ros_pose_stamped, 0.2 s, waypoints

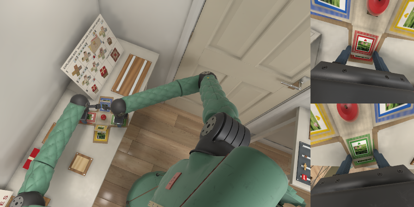R 519 -275 814, 0 0 -100, 41 -91 0, 64. L 703 -193 814, 0 0 -100, -42 91 0, 64. Base. Camera 270 60 2076, 9 -39 -92, -87 -48 12
right_pose: {position: {x: 0.5194, y: -0.2755, z: 0.8137}, orientation: {x: 0.978, y: 0.211, z: -0.002, w: 0.001}}
right_gripper: {position: 0.0644}
left_pose: {position: {x: 0.7030, y: -0.1928, z: 0.8136}, orientation: {x: 0.213, y: -0.977, z: 0.000, w: 0.000}}
left_gripper: {position: 0.0645}
base: {forward: 0.0000, left: 0.0000, turn_left: 0.000}

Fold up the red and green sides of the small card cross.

right_pose: {position: {x: 0.5210, y: -0.2748, z: 0.8177}, orientation: {x: 0.977, y: 0.211, z: -0.031, w: 0.007}}
right_gripper: {position: 0.0616}
left_pose: {position: {x: 0.7015, y: -0.1932, z: 0.8165}, orientation: {x: 0.213, y: -0.977, z: -0.006, w: -0.032}}
left_gripper: {position: 0.0615}
